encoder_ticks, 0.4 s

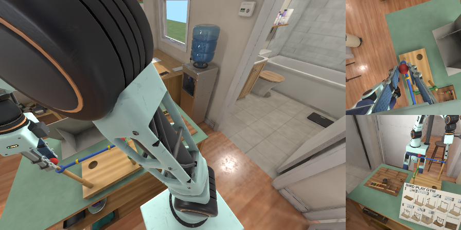R joints -51 17 -6 95 9 62 -49, 361 385 347, 0 16 -99, 100 1 0, 30. Torso joints 412. Base. Camera -9 95 751, 61 -36 -70, -50 -87 0
1468,2238,1976,3129,2153,2754,1487,30,412,0,0,2048

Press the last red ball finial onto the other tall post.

1470,2244,1981,3134,2161,2742,1480,18,412,0,0,2048
